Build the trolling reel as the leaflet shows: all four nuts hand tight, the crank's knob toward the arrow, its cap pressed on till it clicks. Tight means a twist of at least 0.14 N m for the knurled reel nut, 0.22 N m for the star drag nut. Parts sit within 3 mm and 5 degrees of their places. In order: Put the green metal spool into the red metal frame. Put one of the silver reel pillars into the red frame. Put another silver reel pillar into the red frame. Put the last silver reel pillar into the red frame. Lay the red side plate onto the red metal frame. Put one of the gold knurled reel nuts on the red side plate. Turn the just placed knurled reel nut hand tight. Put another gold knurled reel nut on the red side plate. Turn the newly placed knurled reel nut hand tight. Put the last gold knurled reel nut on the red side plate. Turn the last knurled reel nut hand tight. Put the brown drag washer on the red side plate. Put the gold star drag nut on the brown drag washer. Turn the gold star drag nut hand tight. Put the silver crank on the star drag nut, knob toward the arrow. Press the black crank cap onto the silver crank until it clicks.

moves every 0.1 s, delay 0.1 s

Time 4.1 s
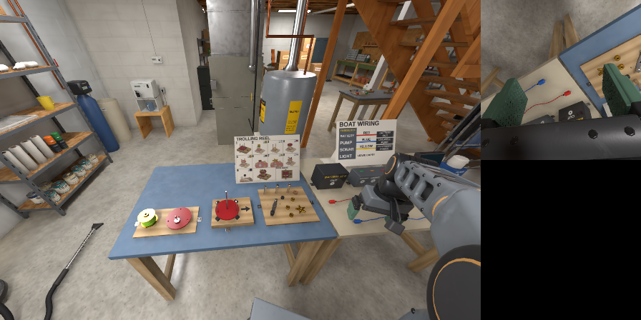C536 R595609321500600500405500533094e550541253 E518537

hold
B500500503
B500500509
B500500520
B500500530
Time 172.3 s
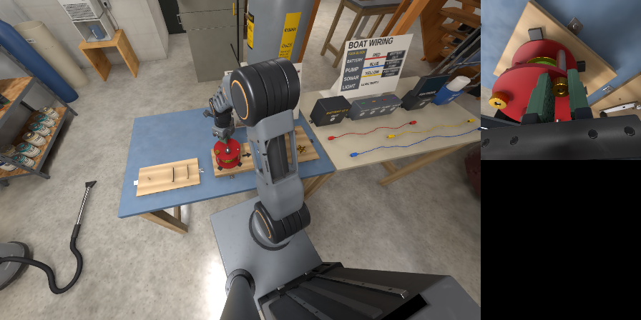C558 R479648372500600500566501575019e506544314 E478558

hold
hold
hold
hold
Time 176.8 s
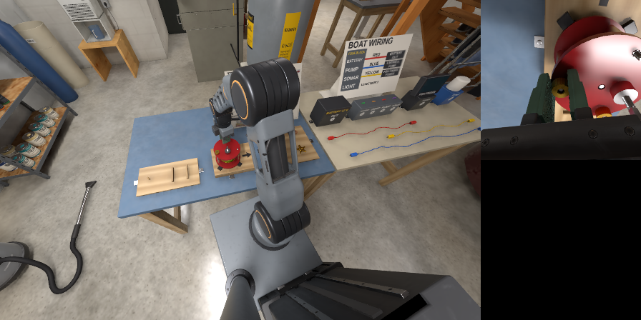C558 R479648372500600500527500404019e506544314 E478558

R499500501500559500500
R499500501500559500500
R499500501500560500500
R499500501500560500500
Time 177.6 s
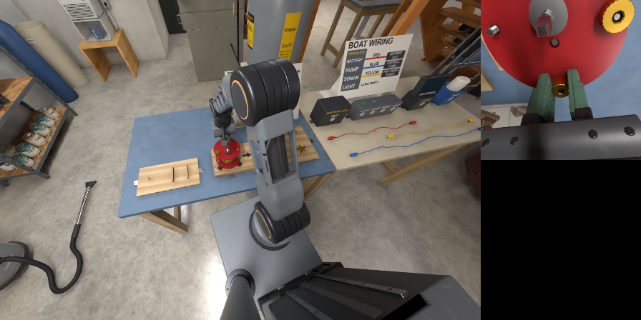C558 R479648372500600500400500495019e506544314 E478558

R499500501500560500500
R499500501501560500500
R499500501501560500500
R499500501500559501500
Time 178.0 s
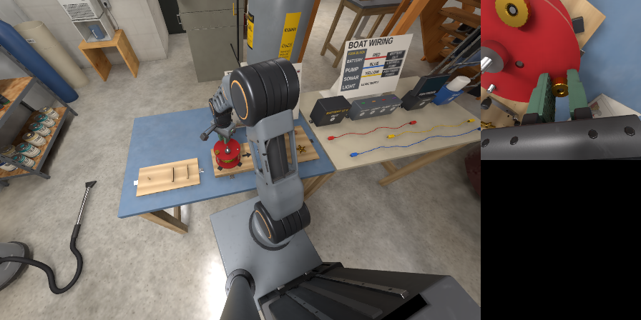C558 R479648372500600500434500575019e506544314 E478558

R499500501500560501500
R499500501500560500500
R499500501501560500500
R499500501501560500500
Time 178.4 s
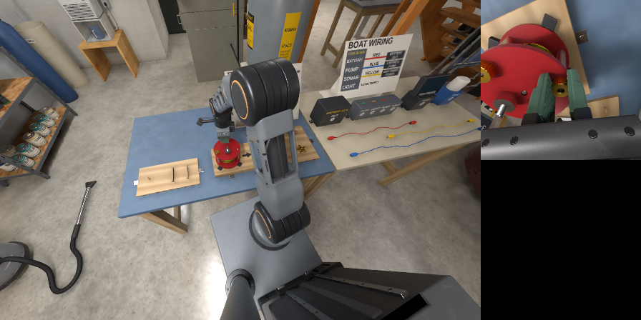C558 R479648372500600500518500598019e506544314 E478558

R499500501500555500510
R499500501500535500508
hold
hold
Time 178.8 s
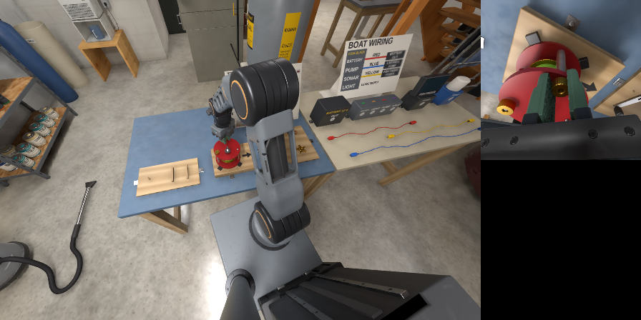C558 R479648372500600499565500576020e506544314 E478558

hold
hold
R500500500501496500500
R500500500500476500500
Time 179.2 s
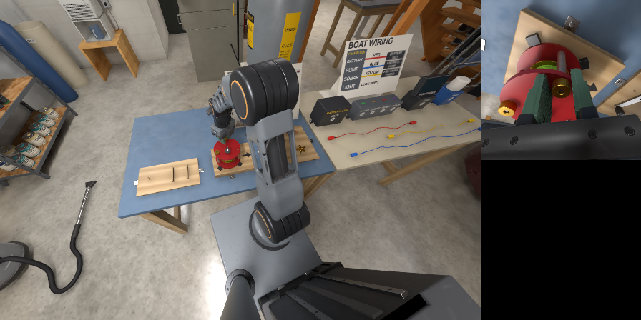C558 R479648372500600500563500577027e506544314 E478558

R501500500500454500500
R501500500500443500500
R500500500500441500500
R500500500500441500500
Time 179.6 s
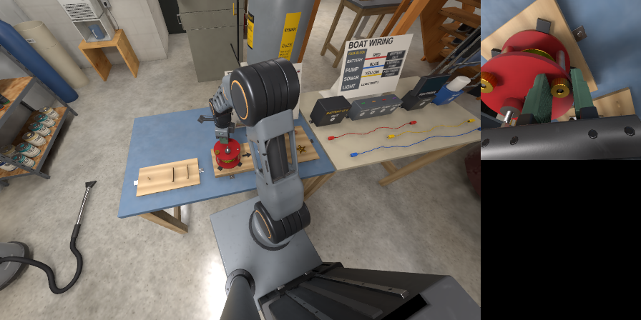C558 R479648372500600500490500599027e506544314 E478558

R500500500500441500500
R500500500500441500500
R500500500500441500500
R500500500500441499500
